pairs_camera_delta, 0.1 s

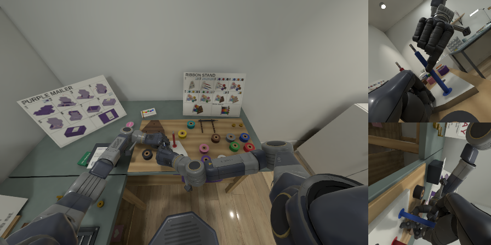R -93 142 621, -11 -29 95, -99 10 -9, 11, tips 15 29 124, 15 66 126, 6 44 74, -10 40 66, -21 39 59. L -93 151 700, 65 57 51, -75 38 54, 0, tips 21 -44 80, 17 -49 125, 6 -44 75, -10 -40 66, -23 -38 59. Base. Camera 644, 0 -68 -73

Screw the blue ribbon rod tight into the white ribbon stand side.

R: position x=-1 y=-1 z=+2 rotation rx=-0.1 ry=+1.0 rz=+1.1 grip=-6 thumb thumb_x=+0 thumb_y=+4 thumb_z=+0 index index_x=+0 index_y=-4 index_z=+0 ring ring_x=+0 ring_y=+0 ring_z=+0 little little_x=+0 little_y=+0 little_z=+0 | L: position x=+1 y=+8 z=+7 rotation rx=-0.3 ry=-0.7 rz=+0.5 thumb thumb_x=+0 thumb_y=+0 thumb_z=+0 index index_x=+2 index_y=+13 index_z=-6 middle middle_x=+0 middle_y=+0 middle_z=+0 ring ring_x=+0 ring_y=+0 ring_z=+0 little little_x=+0 little_y=+0 little_z=+0 | base forward=+0 left=+0 turn_left=+0.0
